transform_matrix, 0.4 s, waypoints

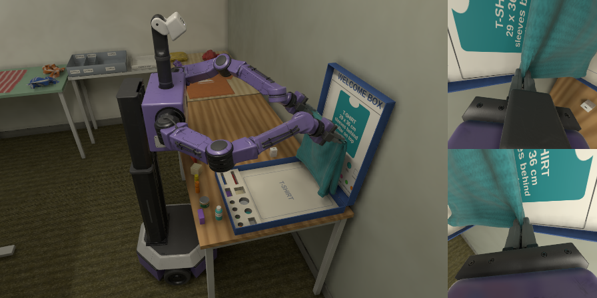R 750 -312 376, 85 14 -50, 49 8 87, 7. L 712 -75 375, 86 14 -50, -49 -8 -87, 8. Base. Camera 212 -1259 1056, 6 80 -59, 100 -8 0
right matrix: -0.165 0.494 0.854 0.750 0.986 0.082 0.143 -0.312 0.001 0.866 -0.501 0.376; gripper: 0.007
left matrix: 0.164 -0.492 0.855 0.712 -0.987 -0.082 0.142 -0.075 0.000 -0.867 -0.499 0.375; gripper: 0.008
base: 0.000 0.000 0.000

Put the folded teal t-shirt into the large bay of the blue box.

right matrix: -0.166 0.461 0.872 0.782 0.986 0.073 0.149 -0.311 0.005 0.884 -0.467 0.341; gripper: 0.006
left matrix: 0.163 -0.461 0.872 0.743 -0.987 -0.073 0.146 -0.074 -0.004 -0.884 -0.467 0.341; gripper: 0.006
